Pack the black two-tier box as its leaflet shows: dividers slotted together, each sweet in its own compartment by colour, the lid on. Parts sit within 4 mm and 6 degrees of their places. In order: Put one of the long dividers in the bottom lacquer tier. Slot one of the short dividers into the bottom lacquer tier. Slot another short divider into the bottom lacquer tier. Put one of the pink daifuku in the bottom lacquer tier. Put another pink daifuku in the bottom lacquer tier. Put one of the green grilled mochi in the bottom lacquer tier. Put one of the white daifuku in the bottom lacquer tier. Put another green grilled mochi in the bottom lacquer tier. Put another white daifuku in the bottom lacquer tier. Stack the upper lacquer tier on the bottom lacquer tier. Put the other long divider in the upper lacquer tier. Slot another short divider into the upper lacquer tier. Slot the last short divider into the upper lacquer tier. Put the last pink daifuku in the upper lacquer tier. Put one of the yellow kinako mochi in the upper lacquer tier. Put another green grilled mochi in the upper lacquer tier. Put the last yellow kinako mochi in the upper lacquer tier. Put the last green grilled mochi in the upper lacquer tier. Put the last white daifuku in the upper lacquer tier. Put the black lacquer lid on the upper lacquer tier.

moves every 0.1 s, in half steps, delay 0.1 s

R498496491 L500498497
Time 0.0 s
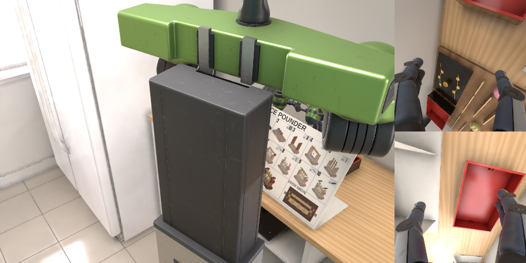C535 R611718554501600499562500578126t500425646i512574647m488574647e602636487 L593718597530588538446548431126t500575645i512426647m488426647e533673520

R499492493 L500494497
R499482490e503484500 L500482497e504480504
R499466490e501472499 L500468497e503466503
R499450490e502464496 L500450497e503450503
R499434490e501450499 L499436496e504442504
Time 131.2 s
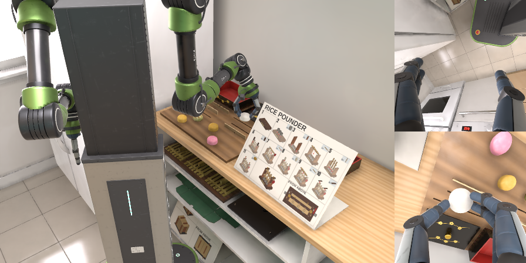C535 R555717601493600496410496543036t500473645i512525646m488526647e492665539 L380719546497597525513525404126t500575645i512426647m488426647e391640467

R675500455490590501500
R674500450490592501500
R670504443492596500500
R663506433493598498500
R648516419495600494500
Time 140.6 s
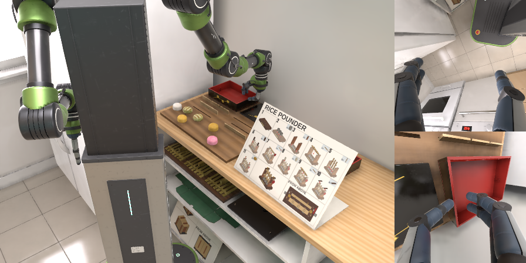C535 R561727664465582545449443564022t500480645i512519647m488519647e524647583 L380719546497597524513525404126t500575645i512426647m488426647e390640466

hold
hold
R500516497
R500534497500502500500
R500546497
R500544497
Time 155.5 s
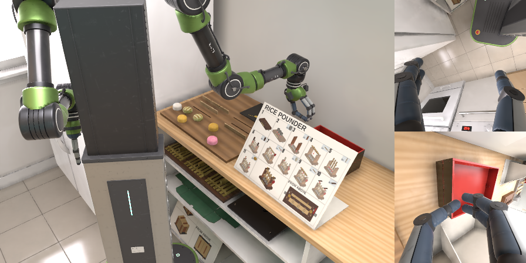C535 R613712584544578455558437448002t500492642i512511644m488510644e524657557 L380719546497597525513525404126t500575645i512426647m488426647e390640466

R432496553481408506500
R425502557480402508500t500498501
R422506560480398508500
R421508561480396508500
R422510563480396508500
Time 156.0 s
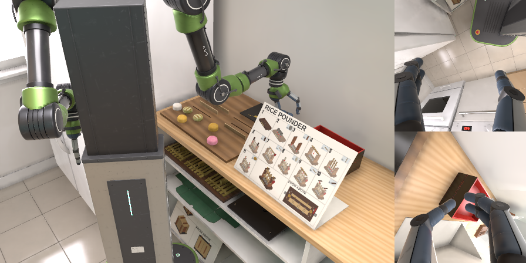C535 R599712596563576482578438506016t500483645i512516646m488516646e510662553 L380719546497597525513525404126t500575645i512426647m488426647e390640466

R422512563478396506500
R423514564480396505500
R425516566479394503500
R425516566480394502500
R423518567480394502500
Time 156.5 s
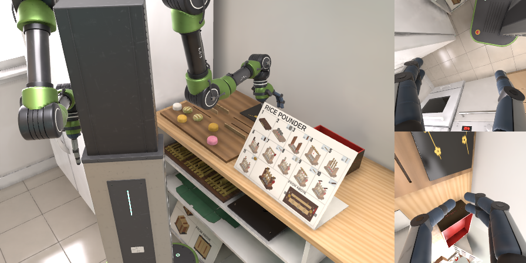C535 R584714610560578517553445565016t500483646i512516646m488516646e501664549 L380719546497597525513525404126t500575645i512426647m488426647e390640466

R423518567479394500500
R425518569480394499500
R423520570479394498500
R423520570480396496500
R422522571480396496500
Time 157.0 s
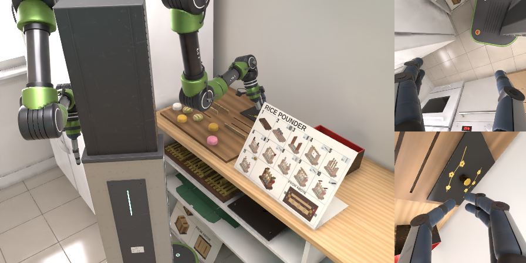C535 R569718625538583542494457590016t500483645i512516646m488516646e498664547 L380719546497597525513525404126t500575645i512426647m488426647e390640466

R422522571482394495500
R422522571482394492500
R422522571482394492500
R422522571483394491500
R423524573483394491500
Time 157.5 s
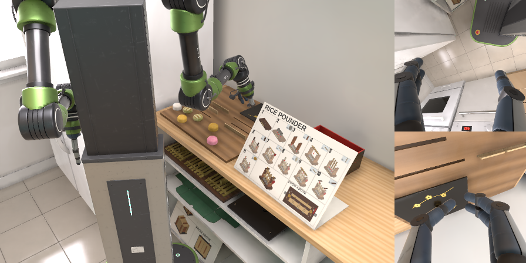C535 R555722638511587548438468572016t500483645i512516646m488516646e497664548 L380719546497597525513525404126t500575645i512426647m488426647e390640466

R423524573485394489500
R423524576485394489500
R423524576486396491500
R423526576488396490500
R426526573488400490500
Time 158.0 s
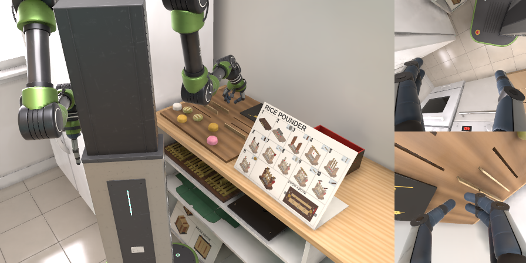C535 R539728653485592535403479515016t500483645i512516646m488516646e499663556 L380719546497597525513525404126t500575645i512426647m488426647e390640466

R432526568491406490500
R438522562492414491500
R447520551493428493500
R457516542495440494500
R466512531496454496500
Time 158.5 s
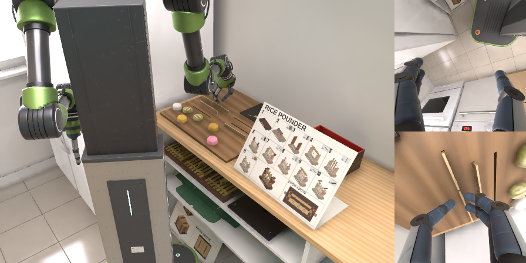C535 R524734667475596513413484452016t500483645i512516646m488516646e501659571 L380719546497597524513525404126t500575645i512426647m488426647e390640466

R475508523497466497500
R485504513499478499500
hold
hold
hold
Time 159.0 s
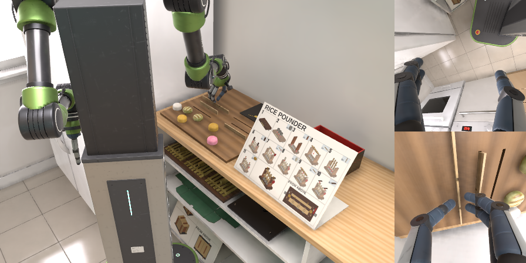C535 R520735670475597507424484437016t500483645i512516646m488516646e501657575 L380719546497597524513525404126t500575645i512426647m488426647e390640466

hold
R499514496
R499528493
R499536493
R499534496
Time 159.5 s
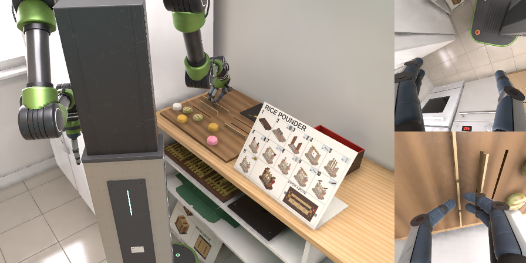C535 R520739670475597506424484437016t500483645i512516646m488516646e501657575 L380719546497597525513525404126t500575645i512426647m488426647e390640466

R500524497
hold
hold
Rt500504500i500497500m500497500
Ri500496500m500496500
Rt500504500
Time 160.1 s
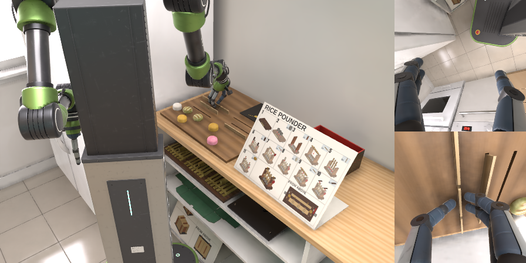C535 R520742670475597507424485436013t500485645i512515646m488515646e501656576 L380719546497597525513525404126t500575645i512426647m488426647e390640466

Rt500504500i500496500m500496500
Rt500504500i500496500m500496500
Rt500504500i500496500m500496500
Rt500504500i500496500m500496500
Rt500499500i500498500m500496500
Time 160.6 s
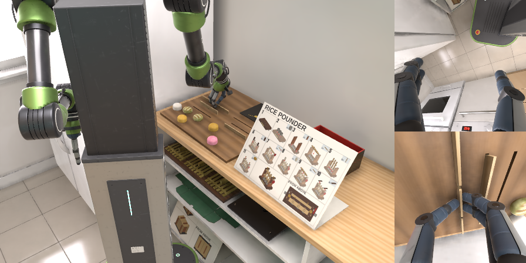C535 R520742670475597507424485436002t500490645i512509647m488510646e501656576 L380719546497597524513525404126t500575645i512426647m488426647e390640466

Rt500504498i500497499m500497499
Rt500514493i500490495m500490495
R499500499t500522487i500483491m500484491
Rt500523487i500482491m500483491
hold
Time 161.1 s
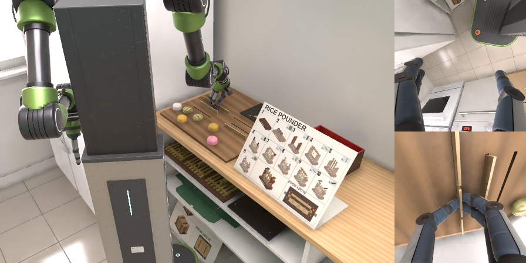C535 R520742670475597506424484437000t500493644i512508646m488508646e501656576 L380719546497597524513525404126t500575645i512426647m488426647e390640466

hold
R499488499t500521488
R499476499
R502458496501502499500
R506444492501506499500
R525438474500518500500
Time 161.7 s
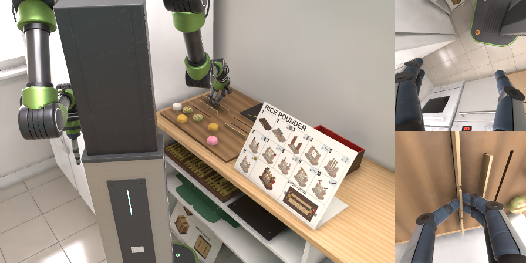C535 R520738670475597507424485437000t500493644i512508646m488508646e501657574 L380719546497597524513525404126t500575645i512426647m488426647e390640466

R547438457500534503500
R571446433500552503500
R589452416501564504500
R604458403503574503500
R613462395503582503500
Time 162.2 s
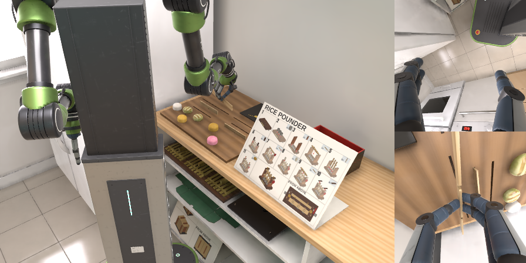C535 R532727660477596515409484461000t500493644i512508646m488508646e501661562 L380719546497597524513525404126t500575645i512426647m488426647e390640466

R616466389501586501500
R619468387501586501500
R619468387501586501500
R619470387500586500500
R619470387500586500500
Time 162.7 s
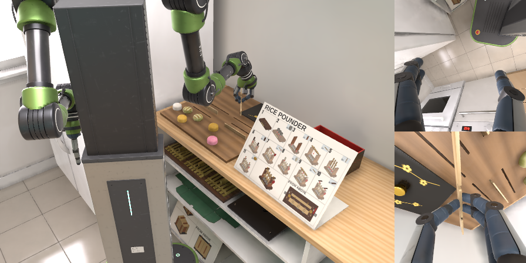C535 R555720639487595528403482517000t500493644i512508646m488508646e501663552 L380719546497597525513525404126t500575645i512426647m488426647e390640466

R619472387499586501500
R620472385499586501500
R619472387501584501500
R619474387501584501500
R619474387501584501500
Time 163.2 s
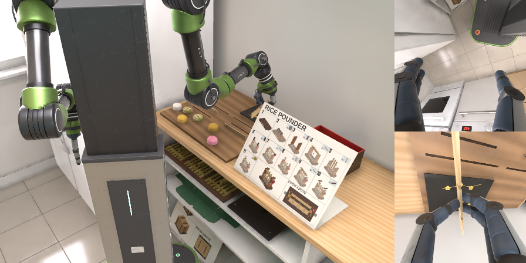C535 R579715617504595531428480567000t500493644i512508646m488508646e505663550 L380719546497597525513525404126t500575645i512426647m488426647e390640466

R617476385501586501500
R617480382501588501500
R616484381501590501500
R613488381501590501500
R609496379501594501500
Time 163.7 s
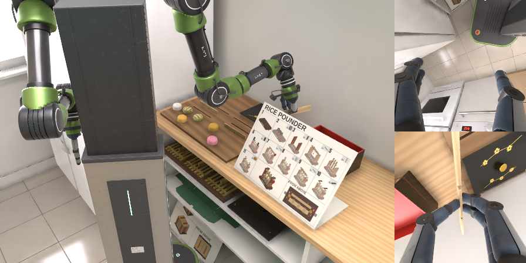C535 R603711594520594526479478595000t500493644i512508646m488508646e517661552 L380719546497597525513525404126t500575645i512426647m488426647e390640466

R606502379500596503500
R598510381497598503500
R589516387497598503500
R573518402496590504500t500520489i500482491m500482491
R558518415495580507500
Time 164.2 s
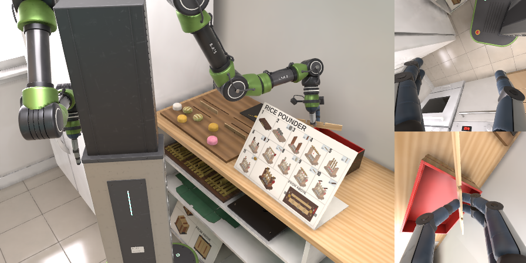C535 R624713571530595510542478588000t500493644i512508646m488508646e535653553 L380719546497597525513525404126t500575645i512426647m488426647e390640466

R541514433495568507500
R528512445495558507500
R517508460497544506500
R510506472497532506500
R504502483497520503500
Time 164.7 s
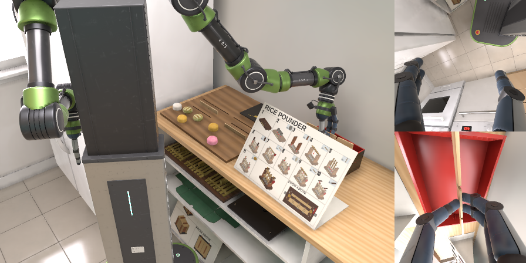C535 R632716559527596495574482565000t500493644i512508646m488507646e547646552 L380719546497597525513525404126t500575645i512426647m488426647e391640467

R500500492499510501500
hold
hold
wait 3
R500498503
hold
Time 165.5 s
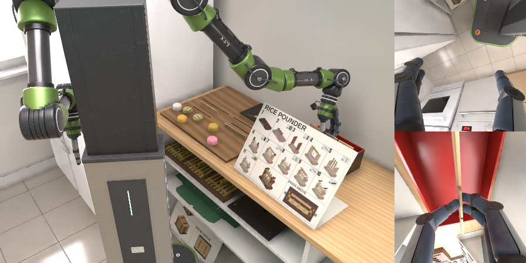C535 R632717557525596492579484558000t500493644i512508646m488507646e550644552 L380719546497597525513525404126t500575645i512426647m488426647e391640467

hold
hold
hold
R497500500500500497500
R497504497497500494500
R497508497496498493500
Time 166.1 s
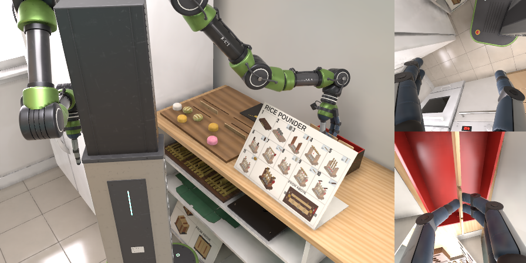C535 R632717557526596492579483559000t500493644i512508646m488507646e549644552 L380719546497597525513525404126t500575645i512426647m488426647e391640467

R497510497
R497512497499500496500
R497514500
R496510504
R493506507
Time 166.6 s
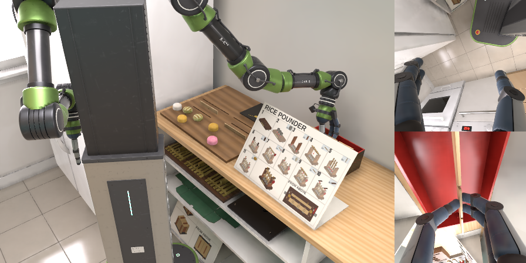C535 R632720557529595491579482559000t500493644i512508646m488507646e548645552 L380719546497597525513525404126t500575645i512426647m488426647e391640467

R493504507501500501500
R494508503
R496510501504500502500
R497512500506500503500
R499512499
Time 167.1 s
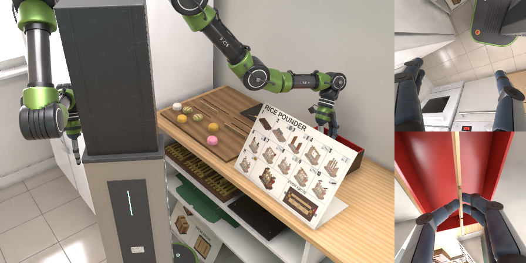C535 R632722558528596492579482559000t500493644i512508646m488508646e549645552 L380719546497597525513525404126t500575645i512426647m488426647e391640467

R499512499
R499514499
R499512499
R500510500
R501508501
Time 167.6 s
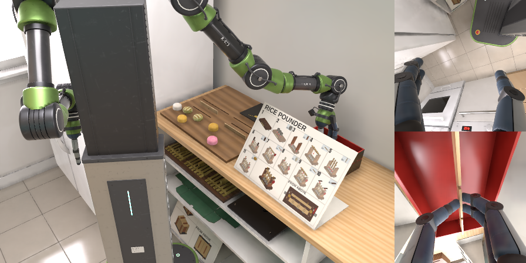C535 R632725557527596494579482559000t500493644i512508646m488508646e550644552 L380719546497597525513525404126t500575645i512426647m488426647e391640467

R503504503t500519490m500482490
R504502504
R503502503
R497502500
R494502497
